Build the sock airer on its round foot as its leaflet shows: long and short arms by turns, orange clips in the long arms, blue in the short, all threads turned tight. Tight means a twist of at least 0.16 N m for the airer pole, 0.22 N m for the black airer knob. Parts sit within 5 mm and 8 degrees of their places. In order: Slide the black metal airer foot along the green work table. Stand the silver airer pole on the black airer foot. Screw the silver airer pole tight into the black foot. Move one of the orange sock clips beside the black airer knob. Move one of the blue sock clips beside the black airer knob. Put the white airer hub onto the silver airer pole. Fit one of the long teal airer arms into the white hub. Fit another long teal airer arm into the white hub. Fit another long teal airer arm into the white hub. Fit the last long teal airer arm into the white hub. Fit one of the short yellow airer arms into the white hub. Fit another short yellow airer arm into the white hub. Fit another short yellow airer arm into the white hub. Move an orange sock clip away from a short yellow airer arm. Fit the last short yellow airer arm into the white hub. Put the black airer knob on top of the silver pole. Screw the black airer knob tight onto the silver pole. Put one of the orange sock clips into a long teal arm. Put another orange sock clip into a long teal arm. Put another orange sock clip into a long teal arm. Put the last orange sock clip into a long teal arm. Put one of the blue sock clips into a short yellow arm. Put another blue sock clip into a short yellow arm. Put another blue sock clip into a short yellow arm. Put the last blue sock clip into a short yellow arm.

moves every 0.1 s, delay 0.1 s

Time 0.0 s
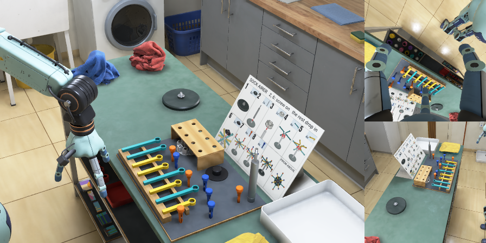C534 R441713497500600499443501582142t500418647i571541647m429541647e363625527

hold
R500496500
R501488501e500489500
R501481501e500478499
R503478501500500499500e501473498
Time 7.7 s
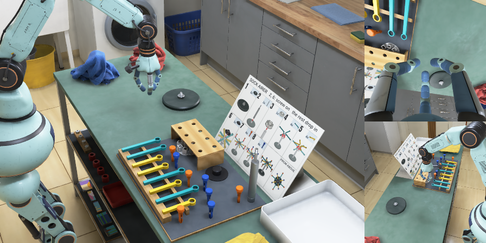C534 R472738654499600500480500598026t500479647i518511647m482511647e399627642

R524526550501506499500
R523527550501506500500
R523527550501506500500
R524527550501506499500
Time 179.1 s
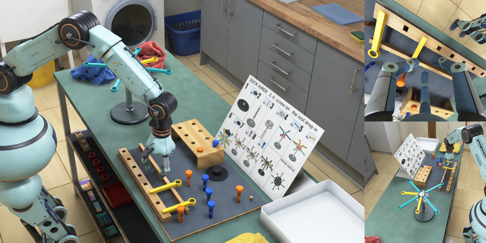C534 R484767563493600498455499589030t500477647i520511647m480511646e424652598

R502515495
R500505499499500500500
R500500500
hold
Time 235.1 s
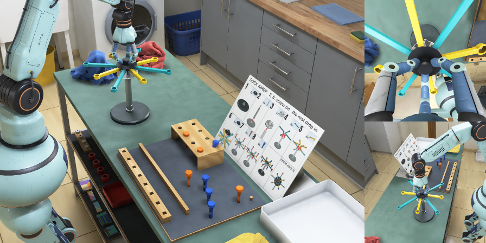C534 R446725690500600500476500403027t500478646i519511646m481510646e400624628

hold
R500500500500502500500
hold
hold
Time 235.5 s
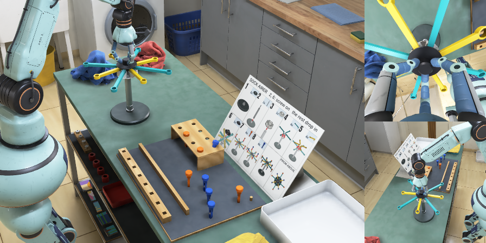C534 R446725690500600500458500409027t500478646i519511646m481510646e400624628

R500499500500497500500t500510496i487495495m513493494
R500499500500495500500t500503499i496498499m504497499
R500500500500494500500t500499500i501500500m499501500
R500500500500490500500t500497500i503501500m498502500
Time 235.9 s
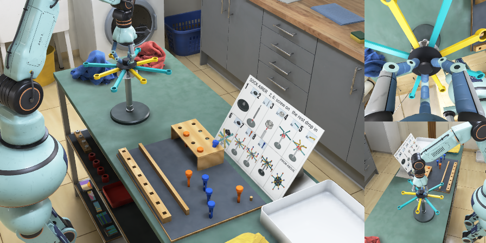C534 R447725690500600500463500407029t500478646i519511647m480511647e400624628

R500500500500481500500t500495500i504502500m496503500
R500500500500471500500t500494500i505502500m496504500
R500500500500459500500t500496500
R500500500500449500500i502501500m499501500
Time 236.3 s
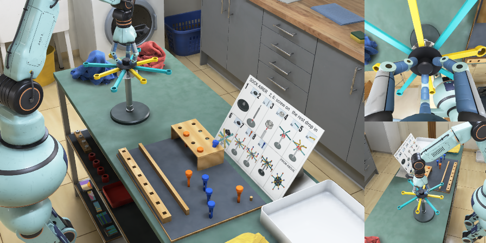C534 R447725690500600500497500400039t500472647i524513647m476514647e400624628

R500500500500445500500
R500500500501444500500
R500500500501444500500
R500500500500444500500
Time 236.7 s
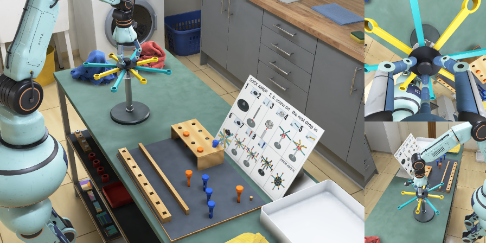C534 R447725690500600500572500431041t500471646i525514647m475514647e400624628

R500500500500444500500
R500500500500444500500
R500500500500444500500
R500500500500444500500
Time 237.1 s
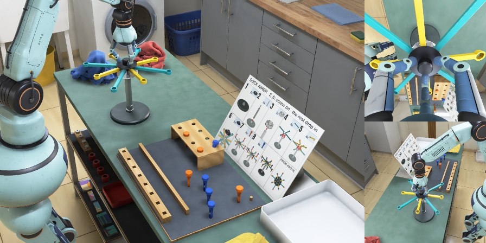C534 R446725690500600500600500508041t500471646i525514647m475514647e400624628

R500500500500444500500
R500500500500445500500
R500500500500444500500
R500500500500444500500
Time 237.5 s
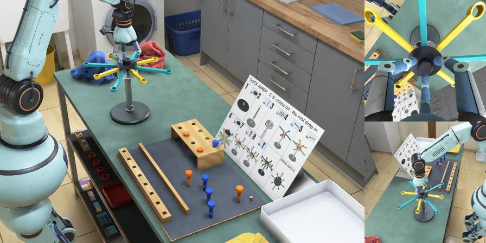C534 R446725690500600500560500580041t500471646i525514647m475514647e400624628

R500500500500444500500
R500500500500444500500
R500500500500443500500
R500500500500444500500
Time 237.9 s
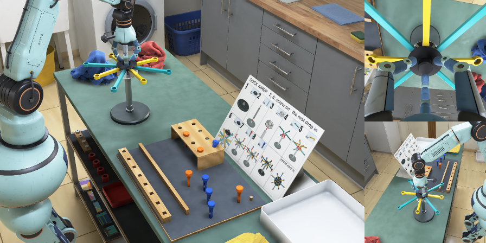C534 R446725690500600500480500598041t500471646i525514647m475514647e400624628

R500500500500444500500
R500500501500444500500
R500500501500444500500
R500500500501444500500
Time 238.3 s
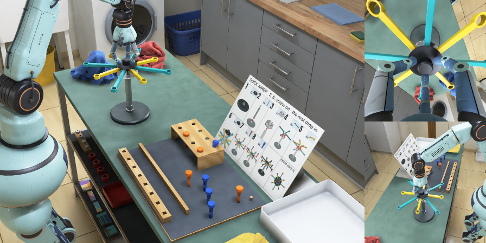C534 R447725690500600499413500549041t500471646i525514647m475514647e400624628

R500500499501444500500
R500500499500444500500
R500500500500444499500
R500500501500448500500
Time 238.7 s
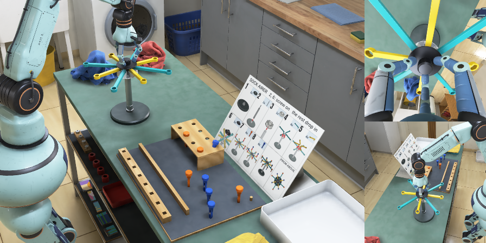C534 R447725690500600500406500467041t500471646i525514647m475514647e400624628

R500500500500467500500
hold
hold
R500500500500500500500
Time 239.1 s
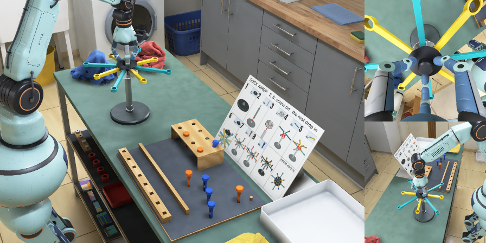C534 R447725690500600500426500433041t500471646i525514647m475514647e400624628

hold
Rt500505500i495497500m505497500
R500500500500502500500
R500500500500505500500m505497500
R500500500500509500500t500505500i495497499m506497499
R500500500500514500500i499500499m501499499
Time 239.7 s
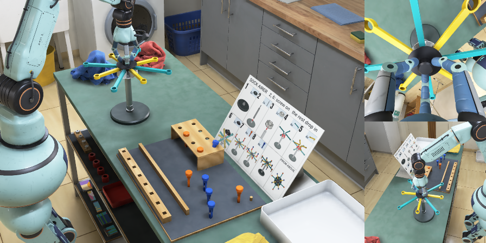C534 R447725690500600500422500437032t500476646i521512647m480512647e400624628

R500500500500530500500t500501500i498500499m502498499
R500500500500546500500t500504498i492497497m508494496
R500500500500553500500t500509496i485493494m514490493
R500500500500553500500t500513494i481491491m518488491
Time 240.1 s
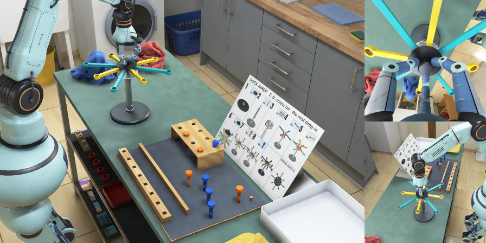C534 R447725690500600500401500485029t500478646i520511646m481512647e400624628

R500500500500553500500m517489491
R500500500500554500500i483492492
R500499500500554500500
R500499500500553500500
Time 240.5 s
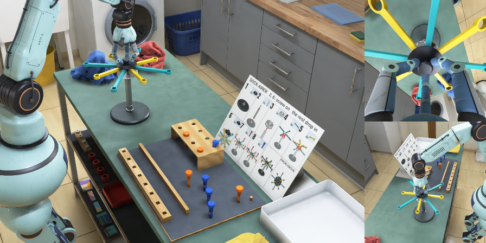C534 R447725690501600500421500561027t500478646i520510646m482511646e400624628

R500500500500554501500
R500500500500555501500
R500499500500554500500
R500499500499553500500
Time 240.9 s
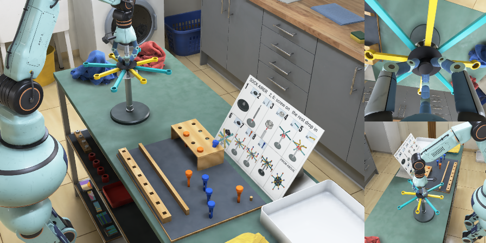C534 R447725690500600500491500600027t500478646i520510646m482511646e400624628

R500500500500554500500
R500500500500554500500
R500499500500554500500
R500500501500553500500
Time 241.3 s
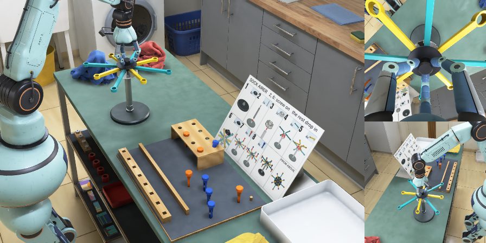C534 R447725690500600500566500575027t500478646i520510646m482511646e400624628

R500500500500554500500
R500499500500554500500
R500500500500554500500
R500500500500554500500
